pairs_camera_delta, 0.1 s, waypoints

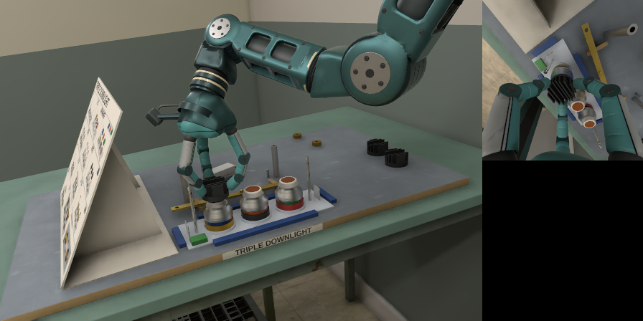R -48 37 733, 8 93 36, 65 -32 69, 43, tips 0 -31 152, 25 14 152, -26 15 152. Base. Camera 1219, -11 -93 -36

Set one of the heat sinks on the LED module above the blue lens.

position x=+2 y=+3 z=+2 rotation rx=+0.0 ry=-0.6 rz=-0.9 grip=-15 thumb thumb_x=+0 thumb_y=+12 thumb_z=-4 index index_x=-15 index_y=-7 index_z=-6 middle middle_x=+12 middle_y=-7 middle_z=-4 | base forward=+0 left=+0 turn_left=+0.0
